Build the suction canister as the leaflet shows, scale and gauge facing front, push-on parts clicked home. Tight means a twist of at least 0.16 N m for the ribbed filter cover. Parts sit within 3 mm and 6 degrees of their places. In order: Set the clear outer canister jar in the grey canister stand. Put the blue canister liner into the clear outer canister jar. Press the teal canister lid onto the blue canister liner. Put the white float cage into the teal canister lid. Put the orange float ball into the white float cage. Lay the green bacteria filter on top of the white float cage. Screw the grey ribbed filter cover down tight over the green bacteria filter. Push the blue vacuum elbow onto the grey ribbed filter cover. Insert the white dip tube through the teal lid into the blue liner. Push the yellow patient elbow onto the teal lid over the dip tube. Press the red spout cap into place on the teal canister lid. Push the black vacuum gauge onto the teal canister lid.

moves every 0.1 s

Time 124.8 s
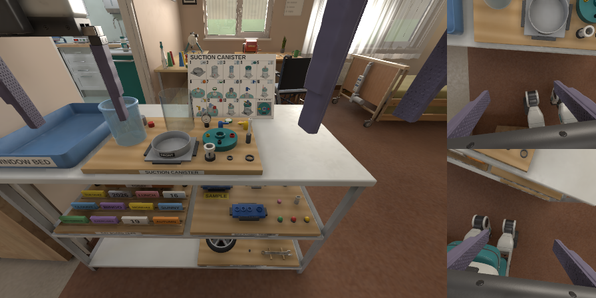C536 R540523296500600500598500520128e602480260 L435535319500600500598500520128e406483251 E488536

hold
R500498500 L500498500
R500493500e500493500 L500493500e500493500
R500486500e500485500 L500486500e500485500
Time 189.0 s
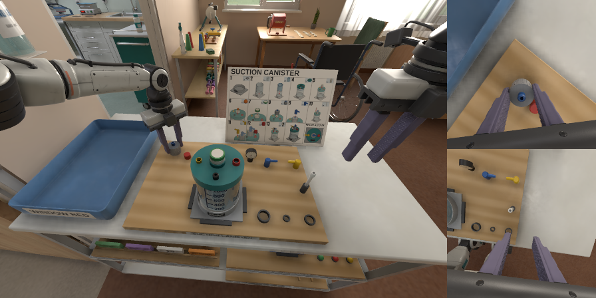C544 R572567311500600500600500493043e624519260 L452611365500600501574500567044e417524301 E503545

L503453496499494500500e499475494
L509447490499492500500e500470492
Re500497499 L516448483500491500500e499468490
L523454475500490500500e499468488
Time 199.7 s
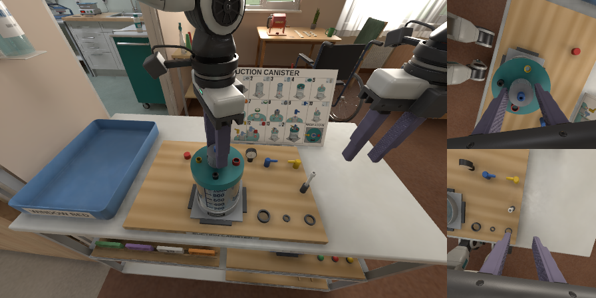C544 R572567311500600500600500493043e624518259 L495571317499600500463500593045e435478280 E503545

hold
L500500500500501500490
L500500500500500500490
L500504500500500500490
L500508500500503500500e502501501
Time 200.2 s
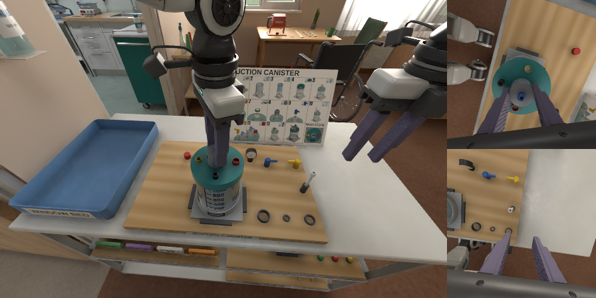C544 R572567311500600500600500493043e624518260 L495571317499600500464499593044e435478280 E503545

L500510500500521500500e497506506
L500510500500542500500e490512512
L500510500499554500500e487516515
L500510500499556500500e488518515
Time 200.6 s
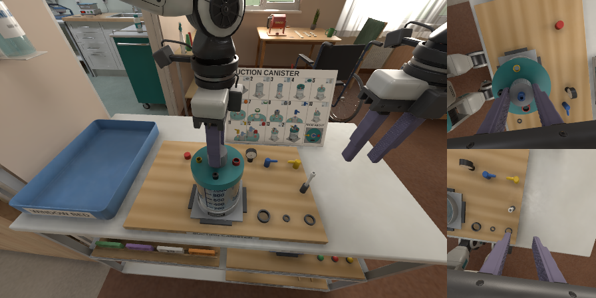C544 R572567311500600501600500493043e624518260 L495572317499600501525499597044e432482283 E503545

L500510500499556500500e489518514
L500510500499557500500e489518514
L500510500499557500500e490519514
L500510500499556500500e492519513
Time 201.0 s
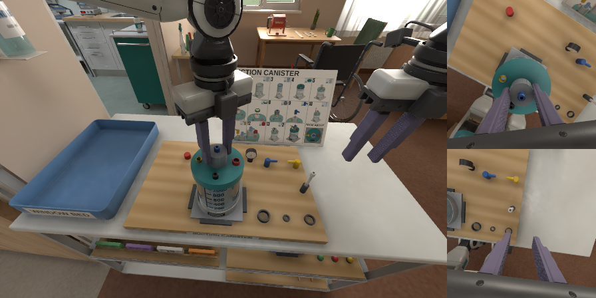C544 R572567311500600501600500493043e624518260 L495572317500600501589499547044e427488288 E503545

L500510500500556501500e493519512
L500510500500557501500e494518511
L499510500499557501500e495517510
L499510500499556501500e496517510
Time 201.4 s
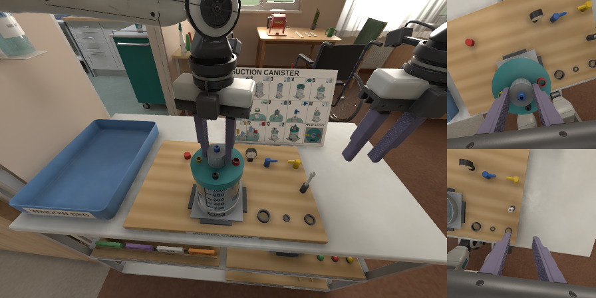C544 R572567311500600501600500493043e624518260 L495572317501600501594500465044e424495292 E503545

L499510500500556501500e496517509
L499510500500556501500e497517509
L499510500500556501500e499517509
L499510500500556501500e499516508
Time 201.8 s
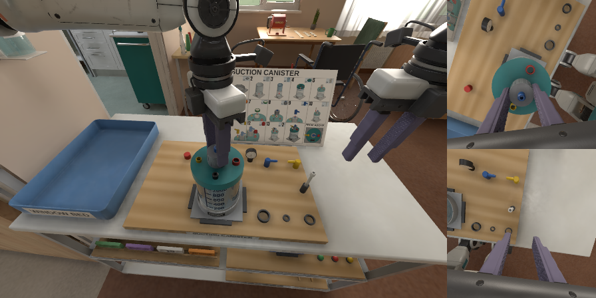C544 R572567311500600501600500493043e624518260 L495572317501600500537500407044e422501295 E503545

L499510500500557501500e499515507
L499510500500557501500e499516507
L499510500501556501500e499514506
L499510500501556501500e500513505
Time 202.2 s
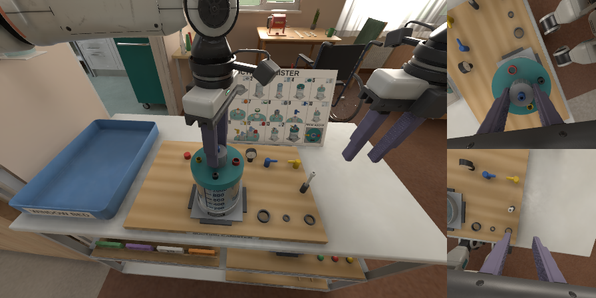C544 R572567311500600501600500493043e624518260 L495572317501600499456500410044e422506298 E503545

L499510500501556501500e500513505
L499510501501556501500e500513505
L499510501501557500500e500513505
L499510501501557500500e499512504
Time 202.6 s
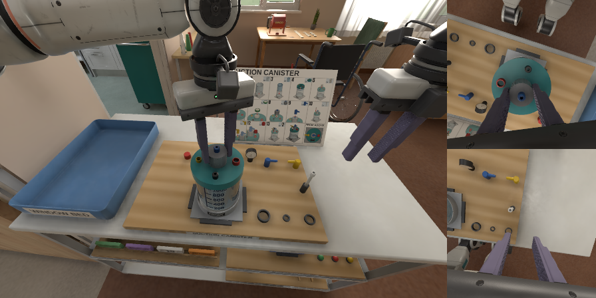C544 R572567311500600501600500493043e624518260 L495572317500600499404500473044e422510299 E503545

L499510501501556500500
L499510501501556500500
L499510501500556500500e500513504
L500510501500557500500e499511503
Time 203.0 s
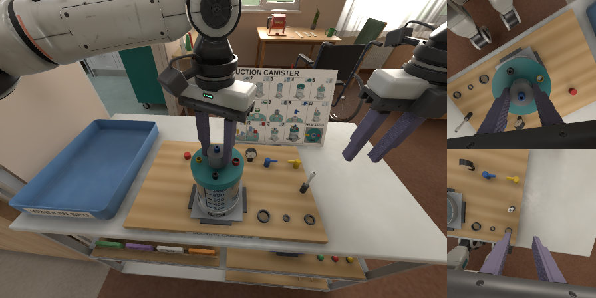C544 R572567311500600501600500493043e624518260 L495572317499600500415500553044e423514301 E503545

L500510501500557500500e499511503
L500509501500554500500e499512503
L500505500500535500500e498506501
L500501500500514500500
